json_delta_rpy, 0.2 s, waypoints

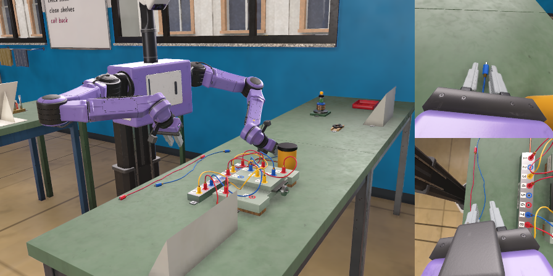R 320 -135 169, -21 56 -80, 93 36 0, 27. L 471 359 18, 18 78 -60, 98 -22 0, 27. Base. Camera 1364 -1105 605, -64 71 -29, 75 66 -3

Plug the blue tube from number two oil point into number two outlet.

{"right": {"position": {"x": 0.3, "y": 0.2, "z": 0.0}, "rotation": {"roll": -0.1, "pitch": -0.1, "yaw": 0.0}}, "left": {"position": {"x": 0.1, "y": 0.0, "z": -1.1}, "grip": 0.00}}
